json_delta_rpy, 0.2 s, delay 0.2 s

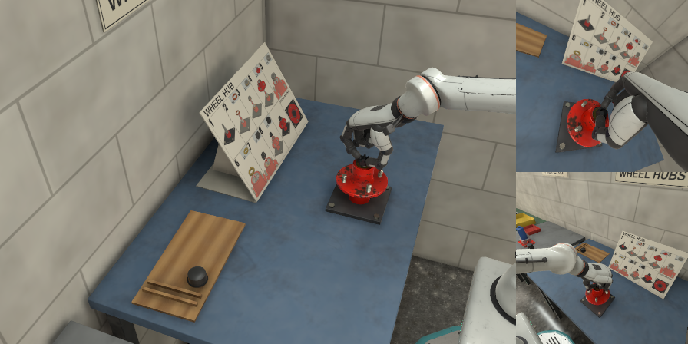R 518 -125 135, 0 1 -100, 93 -38 -1, 10, tips 24 45 154, 25 87 157, 9 64 89, -14 61 79, -31 60 72. Base. Camera 263 965 1015, 36 -68 -64, -90 -44 -3

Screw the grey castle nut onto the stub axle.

{"arm": {"position": {"x": -0.6, "y": -0.6, "z": 0.0}, "rotation": {"roll": -0.6, "pitch": 0.2, "yaw": -11.4}, "grip": 0.00}}
